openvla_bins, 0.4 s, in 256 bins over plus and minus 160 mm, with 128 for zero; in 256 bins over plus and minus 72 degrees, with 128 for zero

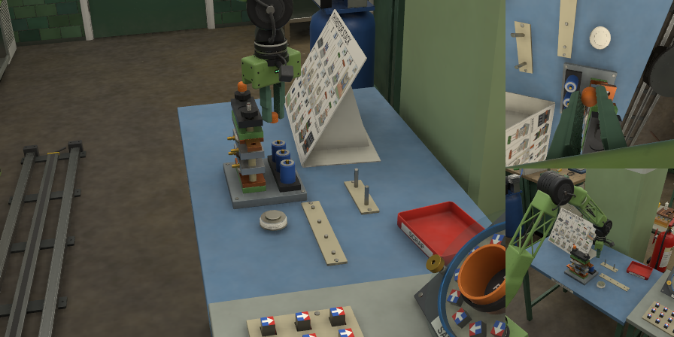R 42 -97 1438, 4 88 47, -83 29 -48, 18. Base. Camera 793, -5 -89 -46

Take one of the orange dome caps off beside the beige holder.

164 190 113 129 148 139 1 128 128 128
